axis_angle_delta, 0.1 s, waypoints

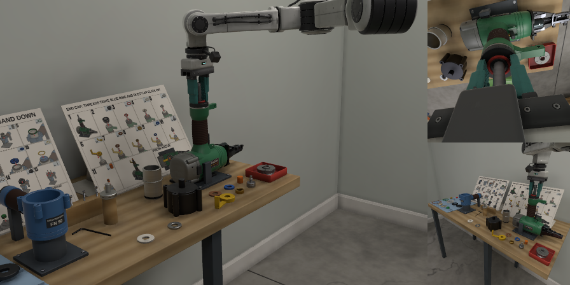R 906 91 262, 0 0 -100, 23 -97 0, 35. Camera -342 912 555, 79 -55 -28, -58 -81 -3

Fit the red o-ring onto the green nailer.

position: 0.0 0.1 -0.1; rotation: -0.28 -0.96 -0.05 0.1; gripper: 5.1
